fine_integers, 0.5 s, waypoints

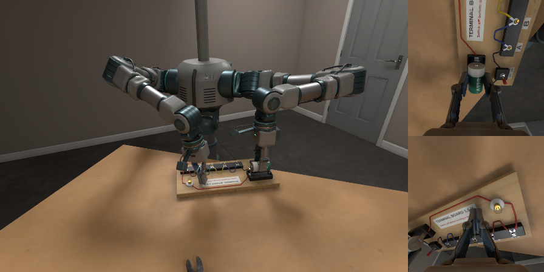R 434 145 33, -7 15 -99, 1 -99 -15, 0. L 347 319 72, -1 -1 -100, -89 -45 1, 32. Base. Camera 966 356 477, -84 -32 -44, -34 94 -4
43412,14475,3334,-29884,-165,994,0,34673,31898,7195,26635,-16462,-39,3206,0,0,0

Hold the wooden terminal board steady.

43417,14504,2969,-29871,-172,1073,28,34714,31885,4800,26630,-16448,-46,7,-10,0,-1
